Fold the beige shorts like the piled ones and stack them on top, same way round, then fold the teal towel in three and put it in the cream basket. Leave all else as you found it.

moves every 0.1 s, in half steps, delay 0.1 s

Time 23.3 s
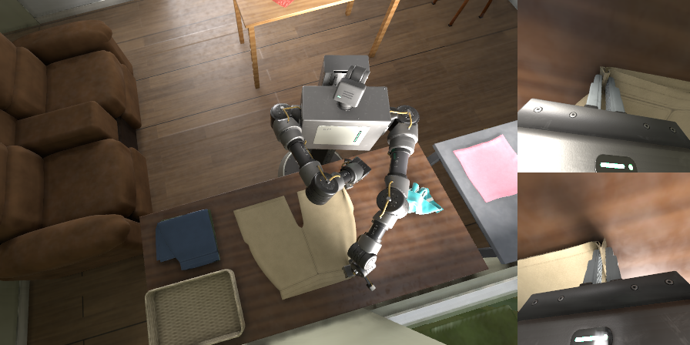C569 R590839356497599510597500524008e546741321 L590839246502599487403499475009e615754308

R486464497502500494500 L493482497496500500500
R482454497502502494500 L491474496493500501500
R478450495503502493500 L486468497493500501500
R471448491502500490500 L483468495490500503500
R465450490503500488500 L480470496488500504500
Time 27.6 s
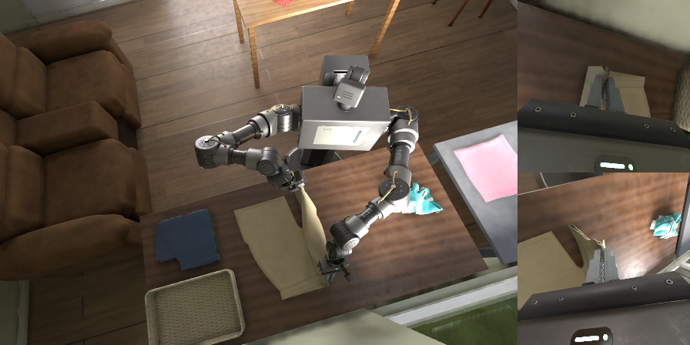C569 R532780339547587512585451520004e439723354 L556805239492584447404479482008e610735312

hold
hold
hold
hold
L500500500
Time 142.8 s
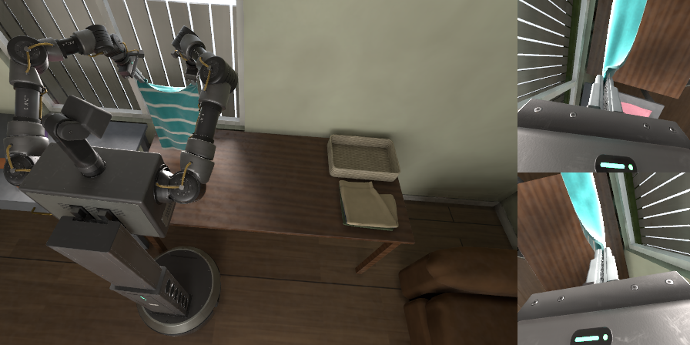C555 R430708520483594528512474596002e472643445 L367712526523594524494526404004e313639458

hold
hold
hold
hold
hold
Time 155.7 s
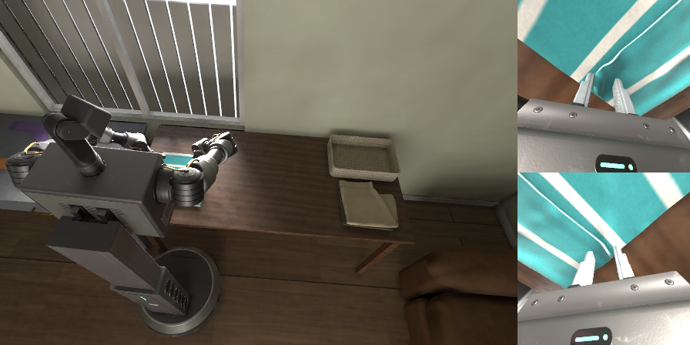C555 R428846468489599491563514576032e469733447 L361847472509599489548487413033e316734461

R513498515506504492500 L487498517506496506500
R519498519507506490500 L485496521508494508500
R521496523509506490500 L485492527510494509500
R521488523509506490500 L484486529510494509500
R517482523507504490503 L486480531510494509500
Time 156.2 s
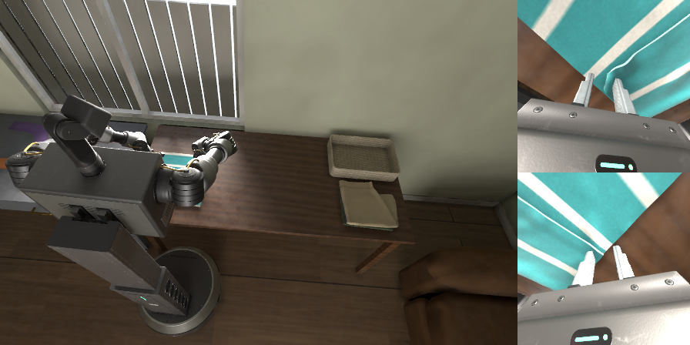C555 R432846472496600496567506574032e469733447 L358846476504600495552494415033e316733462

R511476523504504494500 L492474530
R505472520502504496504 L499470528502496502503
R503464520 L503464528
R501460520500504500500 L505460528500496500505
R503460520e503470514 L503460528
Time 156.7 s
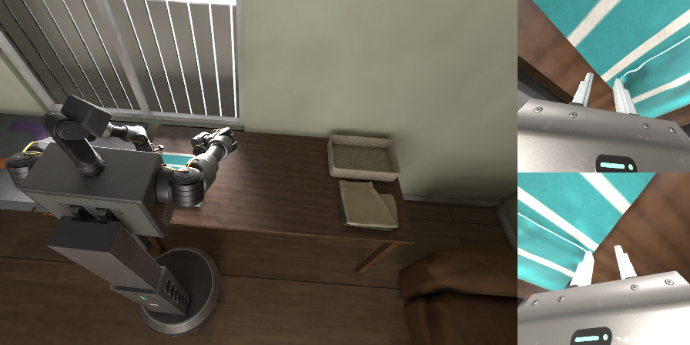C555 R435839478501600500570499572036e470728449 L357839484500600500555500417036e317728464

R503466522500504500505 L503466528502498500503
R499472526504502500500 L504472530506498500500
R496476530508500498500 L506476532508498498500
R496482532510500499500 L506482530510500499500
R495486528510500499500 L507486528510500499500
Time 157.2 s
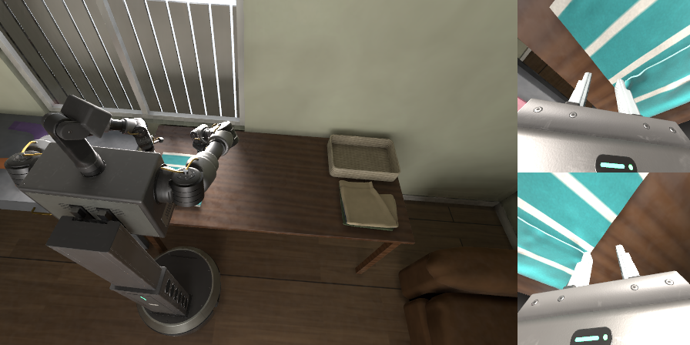C555 R435831485501600503571497570041e470722452 L358831492500600503557502418041e317722466

R495490522508500500500 L505492520
R495494516504500500503 L503494514504500500503
R500498508502500500500
hold
hold
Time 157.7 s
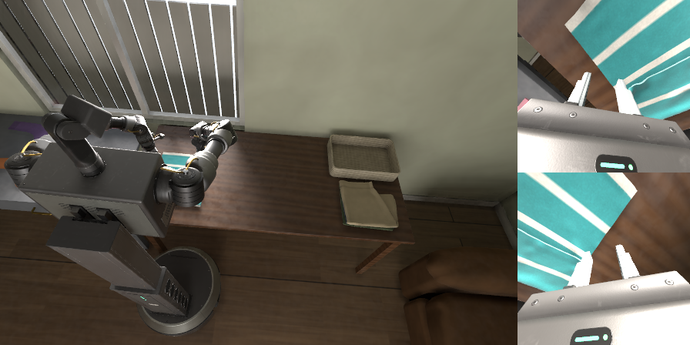C555 R434828490501600509571493570044e469721452 L359828497501600508557507418044e317720467

hold
hold
L500500500
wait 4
R498498500e500498504 Le500496504
Re502500504 L500498500
Re506502504 Le494502504
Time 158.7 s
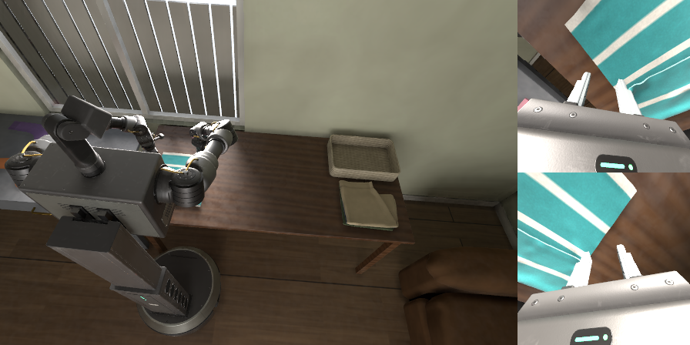C555 R434828490501600509571493570044e470721452 L359829497501600508557507418044e317720467

Re508504502 Le490506503
Re510506503 Le490508505
Re512508505 Le490508505
Re512510505 Le490508505
R500498500e512510505 Le490508505
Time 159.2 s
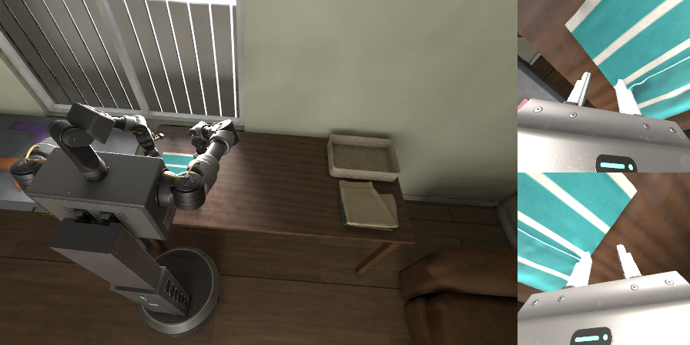C555 R434828490501600509571493570044e472723454 L359828497501600509557507418044e315722469

Re512512505 Le490510505
R500498500e512512505 Le490512505
Re512512505 Le488512505
Re512514505 L500498500e488514505
Re512516503 Le490514505
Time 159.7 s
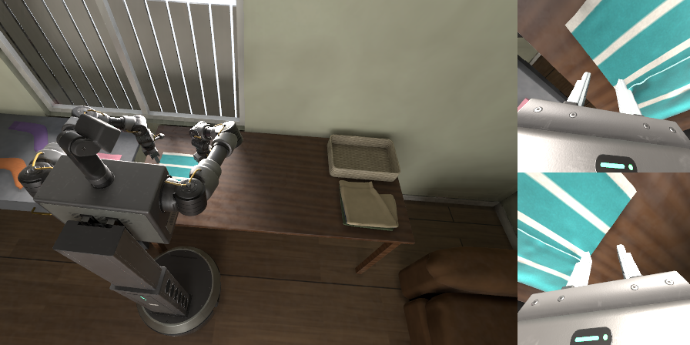C555 R434828490501600509571493570044e475725454 L359828497501600509557507418044e312725470

Re510514503 Le490514503
Re508514502 Le492514504
Re508514502 Le492514504
Re508514502 Le492514504
Re508516500 Le494516504
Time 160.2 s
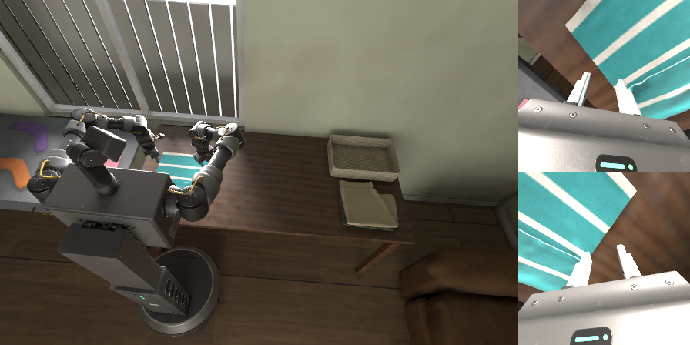C555 R434828490501600509571493570044e478730455 L359828497501600509557507418044e309729471

Re506516500 Le494512504
R500500500e506514500 Le494514502
Re506514500 Le494514502
Re506514500 Le494514500
Re504514500 L500502500e496514500
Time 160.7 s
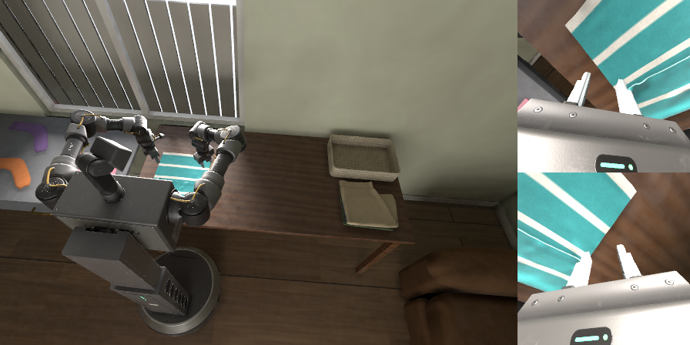C555 R434828490501600509571493570044e480733455 L359828497501600509557507418044e308732472

R500500500e502512500 Le496510500
Re502510500 Le496510500
hold
Re502506500 Le496506500
hold
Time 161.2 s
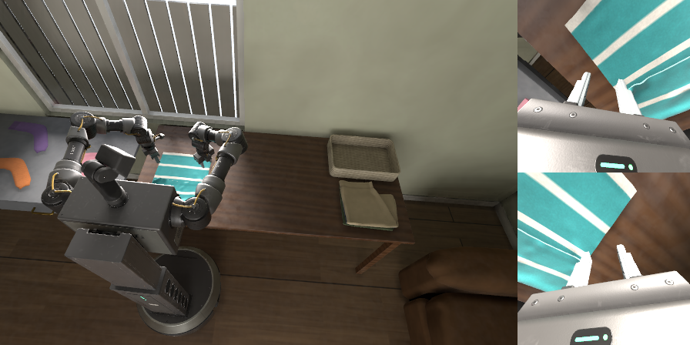C555 R434828490501600509571493570044e481736455 L359828497501600509557507418044e307735472

R500504498e502506500 Le498506500
Re502502500 L500500500
R500502500
hold
hold
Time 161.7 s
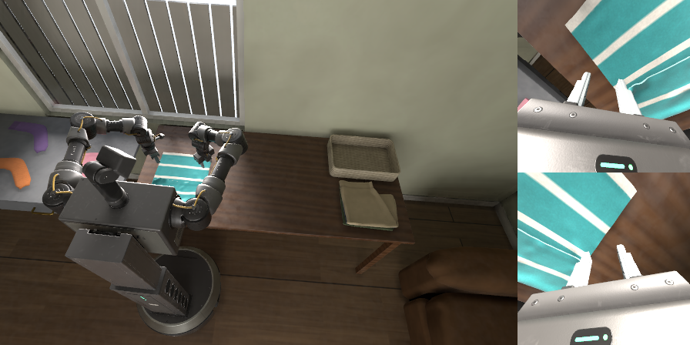C555 R434828490501600509571493570044e481736455 L359828497500600508557507418044e306736472

hold
R499506510 L501506510
R499510524498502500500 L503510524498498500500
R498516538496502500500 L504516536
R496518546496502500500 L504518544496498500500
R495520548496502502500 L505520548496498500500
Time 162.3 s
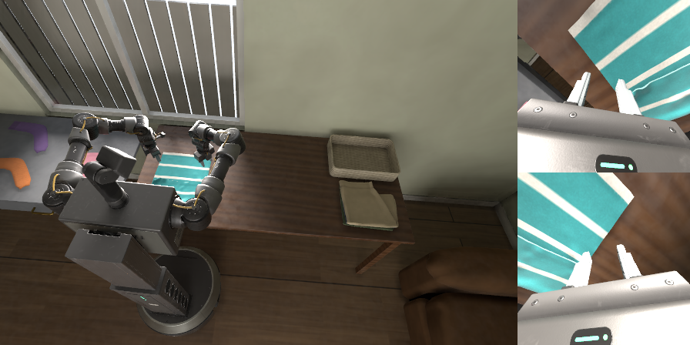C555 R434830494501600507572494569044e477738456 L359830501500600507558506419044e309737472

R497520548496504502497 L505520548496498500497
R499520548496504500500 L507520548496498500497
R497520550496502500500 L505520548496496502500
R497520550496502500500 L505520548496496502500
R497520548496502500500 L504520546
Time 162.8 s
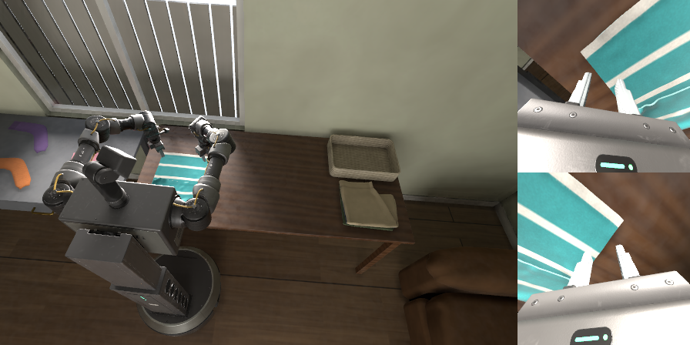C555 R433836508500600502574499568041e460744459 L361836515500600502560502420041e325743472

R498516538498502500500 L504516538498498500500
R496510530500502500500 L503510528
R499504518 L503504516
hold
hold
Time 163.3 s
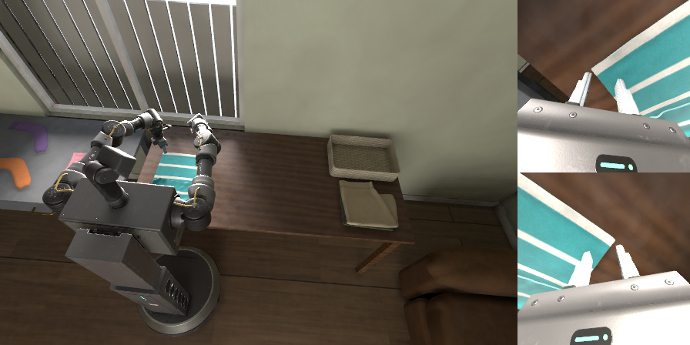C555 R432839516500600500575500567041e447749460 L362839522500600500561500421041e335747471

hold
R500500500500502500500 L498500502500496500500
R500502500500502500496 L496500504500494500496
R500504500500502500500 L496502504500492500500
R500502500500502500500 L496502504500492500500
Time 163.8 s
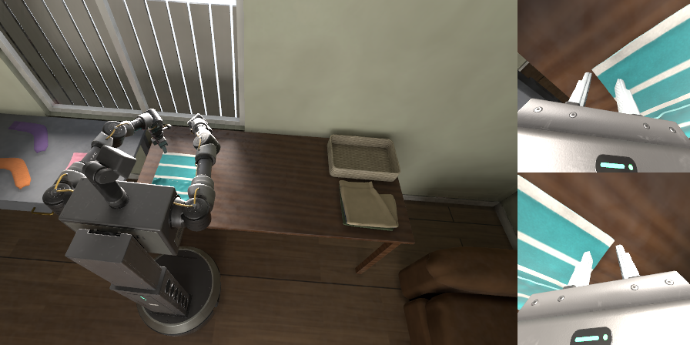C555 R432839516500600500575500566041e447749459 L362839523500600500563500422041e336748471

hold
hold
hold
hold
hold
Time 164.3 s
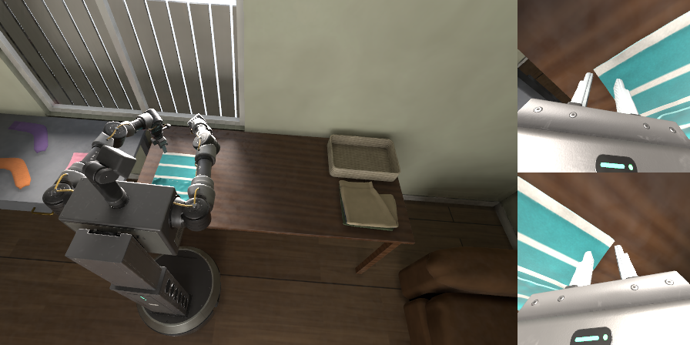C555 R432839516500600500576500565037e447749459 L361839523500600500565500424037e336748471

hold
R500504500e504504500 L500504500e504506500
R500518500e504516500 L500518500e504520500
R502534500e502532500 L500534498e504534500
R502544500e498542500 L500544500e504540498
R500540500e498540500 L500540500e504538500
R500528500e502530500 L500528500e500530502
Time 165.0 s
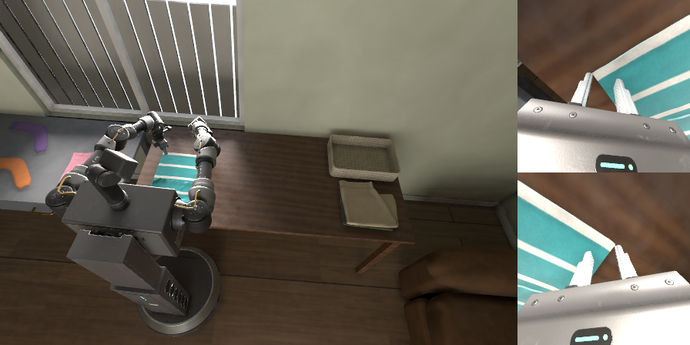C555 R433846516500600500576500565037e447755459 L361845523500600500565500424037e337754470

R500510500e504514502 L500510500500500500500e496514502
hold
hold
hold
hold
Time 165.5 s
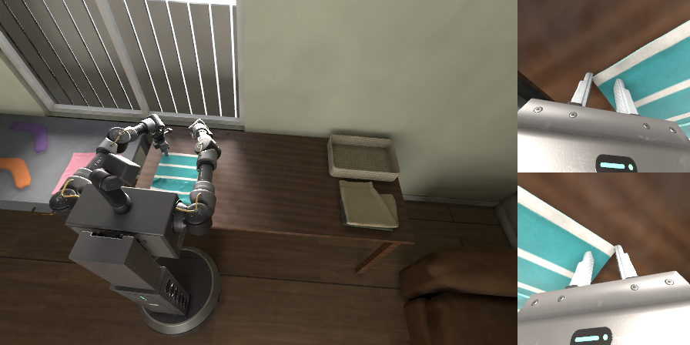C555 R432849516500600500576500565037e447759460 L361849523500600500565500424037e337758471

hold
R500502500 L500502500
R500504498 L500504500
R500506498 L500506500
R500506500 L500506500
R500506500 L500506500
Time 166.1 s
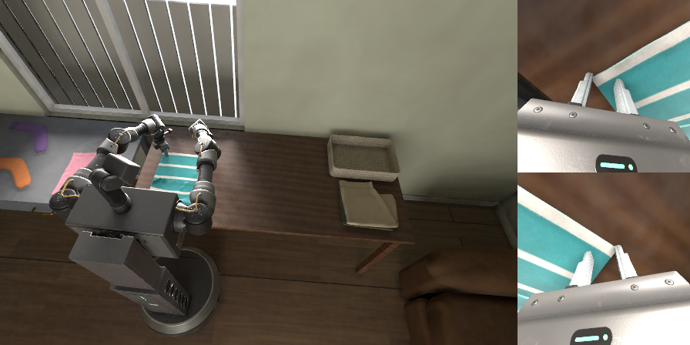C555 R432850516500600500576500565038e447759459 L361850523500600500565500424037e337759470

R500506500 L500508500
R500506500
R500506500500500500494 L500506500500500500495
L500506498
R498506498500500500490 L502506498500500500490
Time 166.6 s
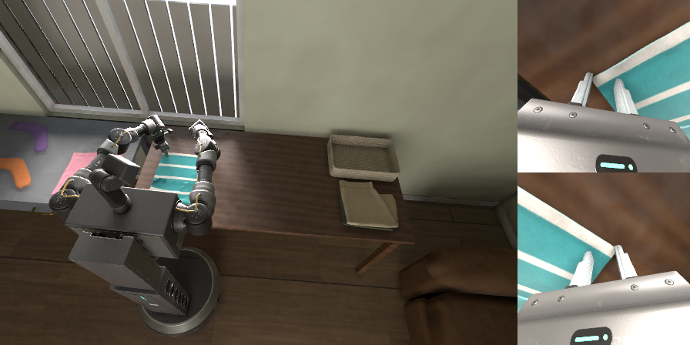C555 R432850516500600500576500565037e447760459 L361850523500600500565500424037e337759470

R498508498 L502506498
R498508498500500498494 L500508498500500502494
R496506498 L502506498
R498506498500500500496 L500508498500500502495
R498508498 L502508498
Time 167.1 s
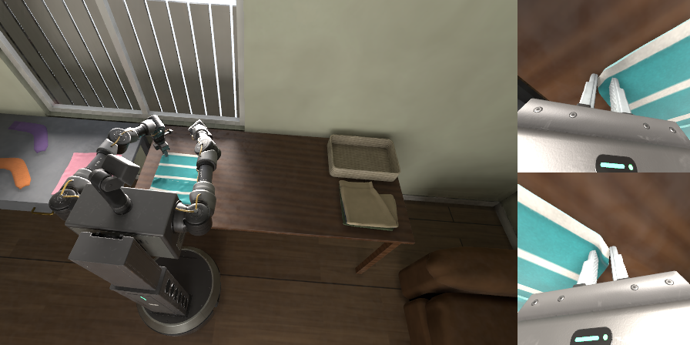C555 R432850515500600501576499565021e447760459 L362850523500600500565500424022e337759470

R500508498498500500494 L500506498500500500495
R498506498
R498506498500502498494 L500508498500500500494
R498508498500502498494 L500508498500500502493
R500508498 L500506498
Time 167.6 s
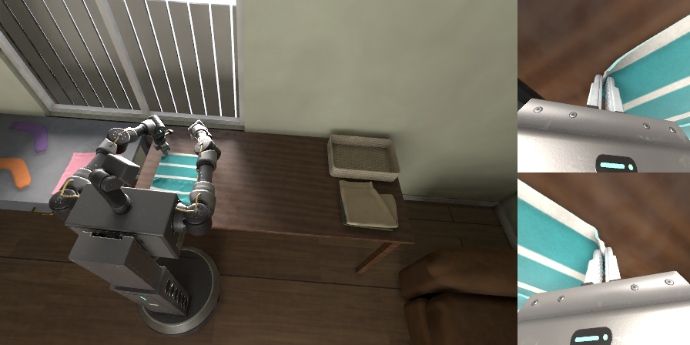C555 R431850515500600500576500565006e447759459 L363850522501600500565500424006e336759471

hold
L498508498
R500506498500498500490
hold
hold
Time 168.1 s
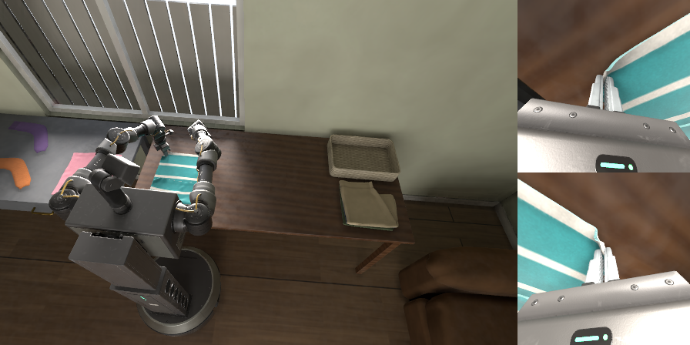C555 R430850515500600501576499565004e448759459 L363850522500600501565500424005e336758471

R502500496 L498500498498502500500
R502492494498498500500 L498492496500504500500
R500482494500496500500 L498482492500506500500
R499472490500494500500 L499474488500506500500
R499466484500490500500 L499466484500508500500
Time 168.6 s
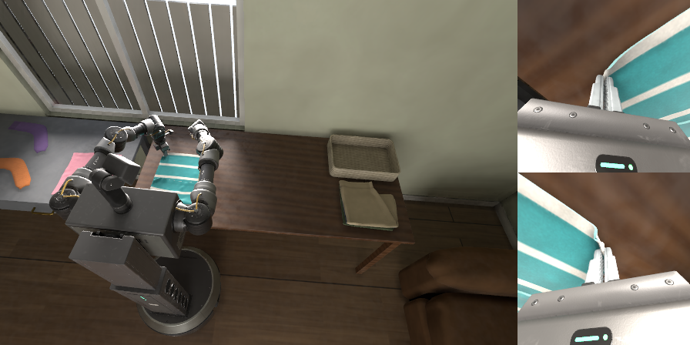C555 R430848514500600500574500567004e452756460 L363848521500600500563500422004e332755472

R497462480502488500500 L499462480502512500500
R497460474502484500500 L497460476502516500500
R498460470502480500500 L498458470502518500500
R498458468502478498500 L498458466502520500500
R496458466504478498500e538452494 L498458464504522500500
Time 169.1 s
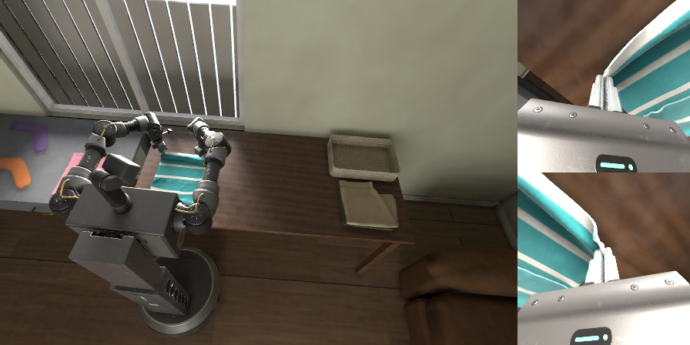C555 R430839508500600502566498575004e462749459 L362839515500600502554502416004e323748472

R494462464502478500500e532446492 L498462464504522502500
R496464464502478500500 L498464464502522500500
R498468464502478498500 L500468466502522500500
R498464468502478498500 L498464468504522502500e480462495
R498468466502478498500 L498468466504522502500e486454493
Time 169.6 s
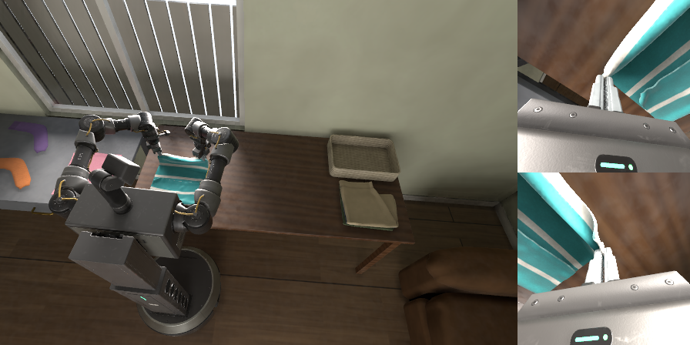C555 R429828499501600506548495587004e471736457 L362828506500600506535506406004e313737472

R496468466502478498500 L498468464502522502500e482454491
R496470466502478498500 L498470464502522500500
R496472466502478498500 L498472464502522500500
R496474464504478498500 L498474466502522502500
R496474464504478498500 L498474464502520502500
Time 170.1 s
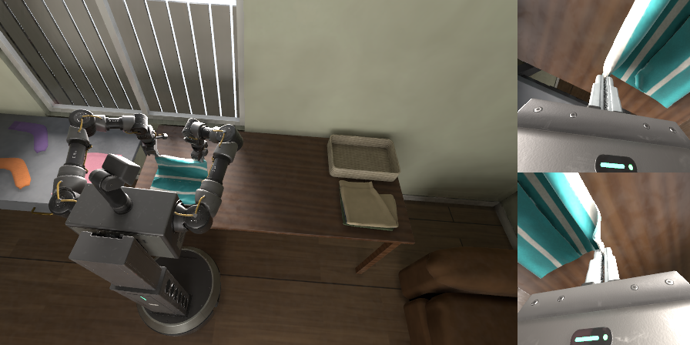C555 R428821491501600508532492594004e475730455 L361821497501600509517509402004e309729470

R498474464502478498500 L498474462504520502500
R498474462502478498500 L498474462504522502500
R496478462502478496500e505462488 L498478462504522502500
R496482462504478496500e499454488 L498484462504522502500
R496492458504478496500e499466490 L496490460504522502500
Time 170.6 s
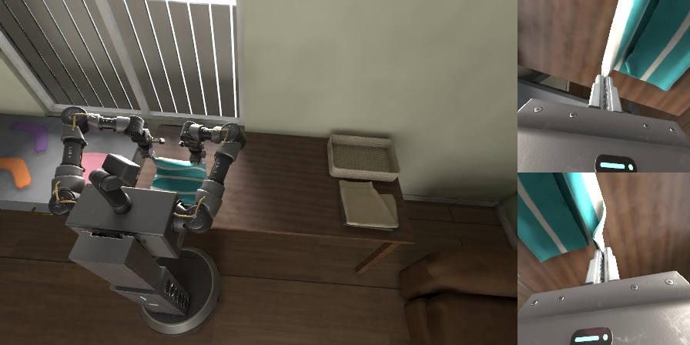C555 R427815481501599512513488598004e479724452 L361815488501599512498512401004e305723468

R496500456506478496500e502482494 L496498456506520504500
R498508456508480496500 L496508454508518504500
R498514454508480496500 L499514452510518503500
R497520452508480496500 L497520450510520503500
R495522452510480495500 L497524452510520503500
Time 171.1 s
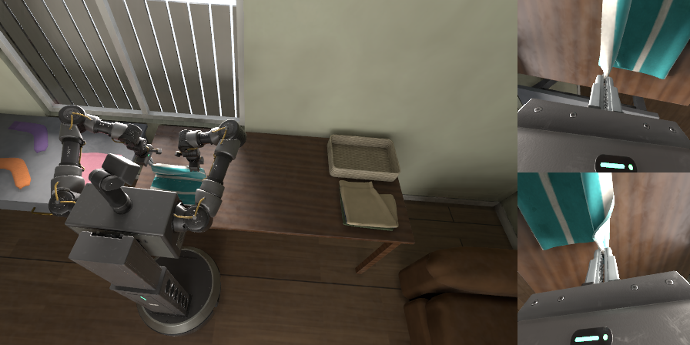C555 R426815470501598519494482598004e479719451 L360815476501598519480519404004e305721467

R497526450510480495500 L495528452510520505500e530506506
R497528452510480495500 L497530452510520505500e544498504
R496532454510482495500 L497532452510518505500e558494503
R497536452510482493500 L497536450510518505500
R497540452508482492500e431522518 L495538452510518507500
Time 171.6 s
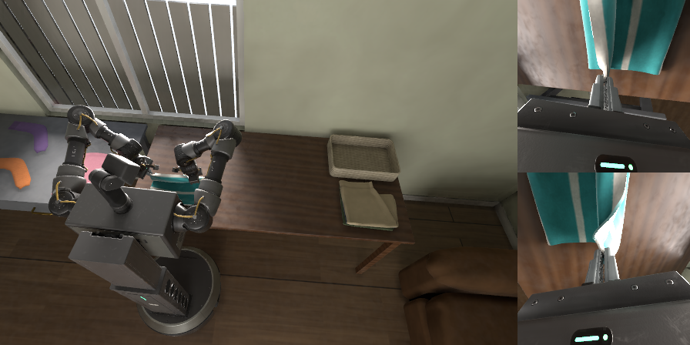C555 R425822457502596528477473594004e472723454 L359822464502596528462526411003e314722469

R494540454508480492500e415512516 L495540452510518507500e588524505
R496540456508482492500e405520515 L496540454510518505500e606518496
R498540454508482494500e387522510 L498542454510516505500e625516485
R496542456508484494500e346498494 L500544456508516506500e669488455
R498540464506486494500e307472468 L496540464508512506500e690474426
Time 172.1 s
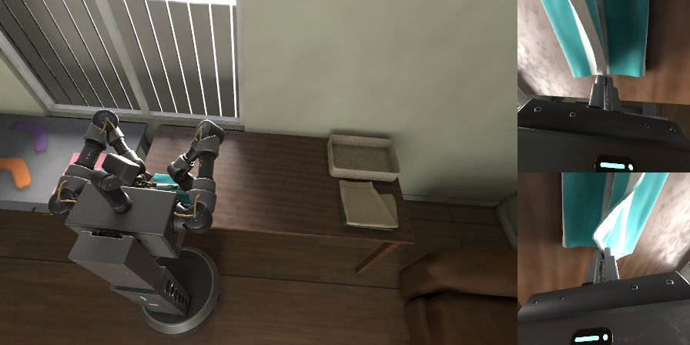C555 R424833445502593536460468586004e450728458 L358833452502593536448532421003e338727468

R501534474506490494500e338492465 L493534476508510504500e643504437
R501530480504492494500e405534481 L495532478506508504500e573548474
R499530486502494496500e460556498 L497532486502506504500e526564499
R500530492502496498500e480558503 L500528492502504502500e512560505
R500522494502496498500e492548504 L500522494e506548504
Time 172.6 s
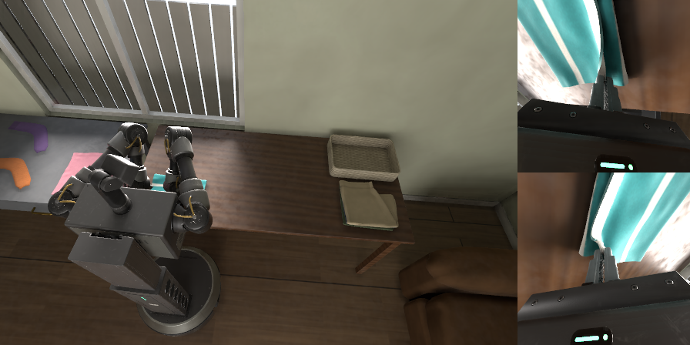C555 R424842438503591541452466581004e418732453 L357842445502591541440534428003e368732458

R498514494e496534502 L500514492502502500500e506536502
R498506496e498522502
Re498508500 L500502498
hold
hold
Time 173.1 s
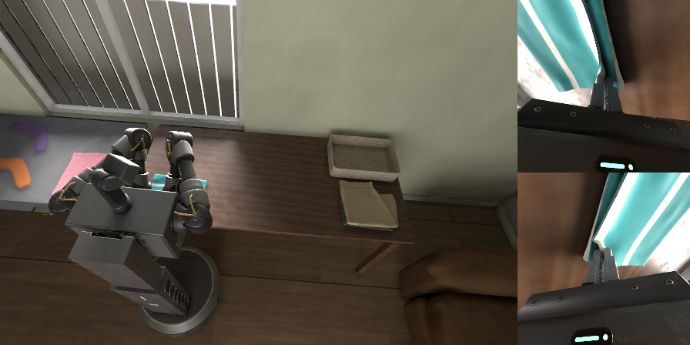C555 R424845437503591542450465579004e417739454 L357845444502591542439534429003e369740458

hold
R500498494490500501500e573496522 L498498494490500501500e432496536
R500496492480500501500e640496535 L499496490480500503500e373492561
R500496494474498503500e665500531 L498494492474500501500
R500496494476498503512e641504515 L500494492474502501513
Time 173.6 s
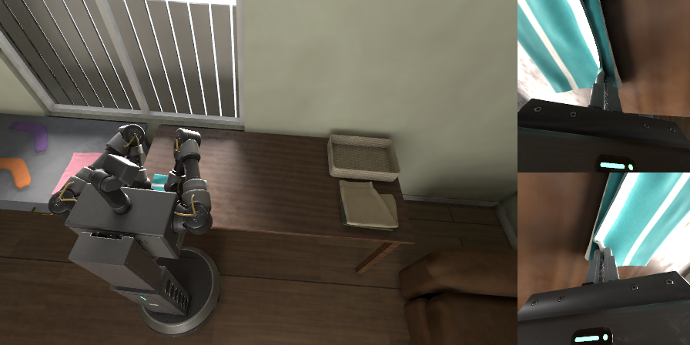C555 R424845436503593536451470582004e431738458 L357845442501593536438529427003e357739465

R500494492484500503500 L500494492
L500496494494500500500
hold
R500500500500500500513 L500500500500500500513
L500502502500500500500
